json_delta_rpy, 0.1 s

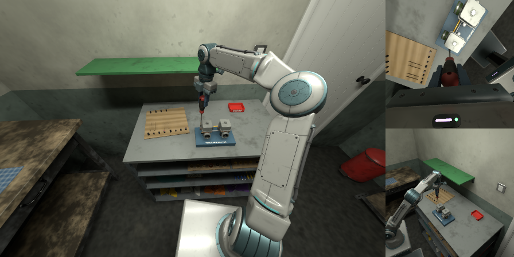R 562 183 287, -4 4 -100, -70 -72 0, 31. Camera 3 161 671, 69 9 -72, 13 -99 0

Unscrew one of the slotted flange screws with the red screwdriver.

{"arm": {"position": {"x": 0.1, "y": 0.1, "z": 0.0}, "rotation": {"roll": 0.1, "pitch": 0.0, "yaw": 12.0}, "grip": 0.21}}
